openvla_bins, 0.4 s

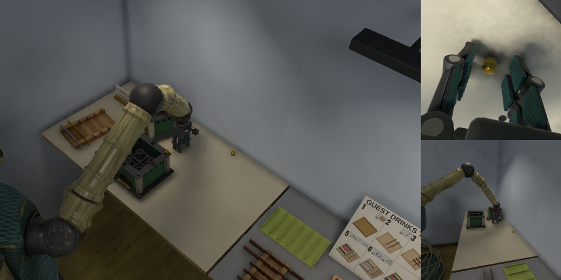R -143 24 2080, -8 69 72, 64 -51 57, 45. Base. Camera 2332, 8 -69 -72

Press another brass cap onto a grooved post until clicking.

128 131 131 128 129 127 103 128 128 128
